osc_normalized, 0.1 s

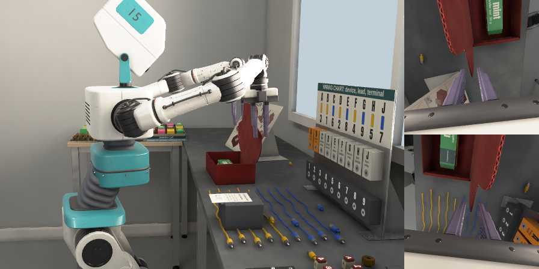R 534 -179 205, 6 -5 -100, 98 -21 6, 28. L 605 148 205, 7 2 -100, -97 22 -7, 28. Base. Camera -187 -1462 444, 35 92 -16, 94 -35 1

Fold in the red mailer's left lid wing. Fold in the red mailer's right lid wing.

[0.002, 0.015, -0.016, 0.000, 0.000, 0.000, 1.00, -0.004, -0.016, -0.012, 0.001, -0.005, 0.000, 1.00, 0.000, 0.000, 0.000]
